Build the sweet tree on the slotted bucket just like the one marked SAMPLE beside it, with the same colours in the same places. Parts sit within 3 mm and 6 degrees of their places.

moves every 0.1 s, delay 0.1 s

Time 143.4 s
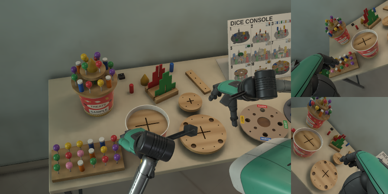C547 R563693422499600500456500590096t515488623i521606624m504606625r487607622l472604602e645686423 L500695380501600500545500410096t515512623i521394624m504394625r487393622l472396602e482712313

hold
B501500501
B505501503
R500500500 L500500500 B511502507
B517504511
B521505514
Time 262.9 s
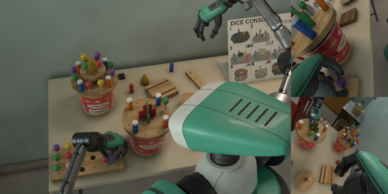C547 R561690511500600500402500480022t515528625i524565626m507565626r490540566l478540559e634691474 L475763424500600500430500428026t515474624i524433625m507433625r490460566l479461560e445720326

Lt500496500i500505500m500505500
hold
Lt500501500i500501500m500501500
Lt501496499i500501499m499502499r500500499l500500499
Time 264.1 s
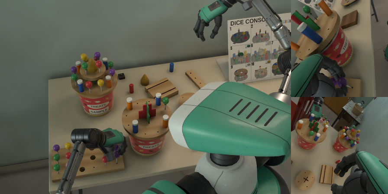C547 R561690511500600500402500480022t515528625i524565626m507565626r490540566l478540559e634691474 L475754424499600500429500430018t515471624i523438625m506438625r490460559l479461554e444718328

L500452500499511500500i500503499m500503499
L500446500500513500500i500504499m500504498r500499499l500499499e497484520
L500444500500513500500t500492498l500499499e498481523
L500443500500513500500t500491498r499499499e498481524
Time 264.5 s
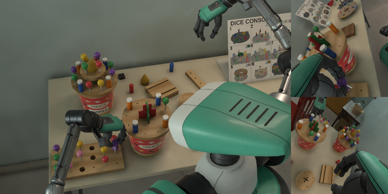C547 R561690511500600500402500480022t515528625i524565626m507565626r490540566l478540559e634690474 L475733424500600500418500442018t515471624i524438625m506438625r490459558l479460552e443712335

L501444500499514500500i499505499r499499499l500499499e499481527
L505446503499515500500
L513448508499516500500m500505498r500499499l500499499
L526461514500516500500r500499499
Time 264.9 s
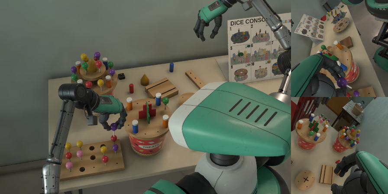C547 R561690511500600500402500480022t515528625i524565626m507565626r490540566l478540559e634691474 L477712425500600500408500460018t514471624i524438626m506438625r490458557l478459551e443705348

L539478520500516500500t501492498i499504499m500504499
L547494525500515500500i499503499e513492543
L550501527500514500500t501494499m500503499r500500501l501500501e516492543
L550503527500514500500l501501501e520493544
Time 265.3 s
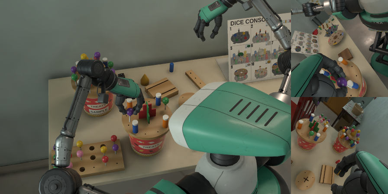C547 R561690511500600500402500480022t515528625i524565626m507565626r490540566l478540559e634691474 L494706435500600500402500481018t515471624i524438626m507437626r490457556l478458551e448700366

L550503526500514500500e523494543
L550503526500513500500i500503499r500500501l500501501
L550503526501513500500
L543511523501514500500t500494498i500502499m500502499r500500501l500500501
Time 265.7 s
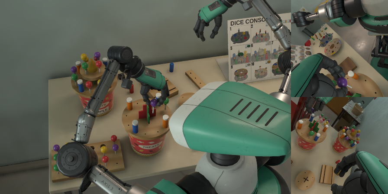C547 R561690511500600500402500480022t515528625i524565626m507565626r490540566l478540559e634690474 L512708444500600499400500497019t515471625i524438626m507438625r490458557l478459552e456698379

L531522516501514500500r500501501
L517529509500511499500t500495499l501500501e510512512
L506527503500506499500t501492498i499504499m499504499
L501518500501503500500t501488497i499506498m499506498r500499499l500500499
